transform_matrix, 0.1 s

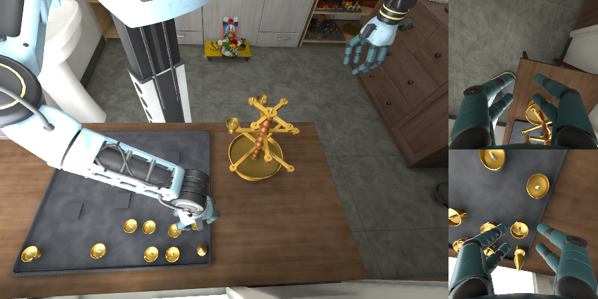R 485 -259 79, -1 0 -100, 42 91 0, 43, tips 19 -30 131, 19 30 130, -19 29 131, -19 -30 131. L 502 379 299, 0 0 -100, 88 -47 0, 32, tips 19 24 131, 19 -24 131, -19 -24 131, -19 24 131. Base. Camera 622 -321 686, -36 39 -85, 68 74 5
right matrix: -0.908 0.418 -0.006 0.485 0.418 0.908 -0.001 -0.259 0.005 -0.004 -1.000 0.079; gripper: 0.043; thumb: 0.019 -0.030 0.131; index: 0.019 0.030 0.130; middle: -0.019 0.029 0.131; ring: -0.019 -0.030 0.131
left matrix: 0.468 0.884 0.002 0.502 0.884 -0.468 -0.003 0.379 -0.002 0.004 -1.000 0.299; gripper: 0.032; thumb: 0.019 0.024 0.131; index: 0.019 -0.024 0.131; middle: -0.019 -0.024 0.131; ring: -0.019 0.024 0.131
base: 0.000 0.000 0.000

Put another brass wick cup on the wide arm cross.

right matrix: -0.908 0.418 -0.003 0.485 0.418 0.908 -0.004 -0.267 0.000 -0.005 -1.000 0.070
left matrix: 0.468 0.884 0.002 0.502 0.884 -0.468 -0.003 0.379 -0.002 0.003 -1.000 0.299; index: 0.019 -0.025 0.131; ring: -0.019 0.025 0.131
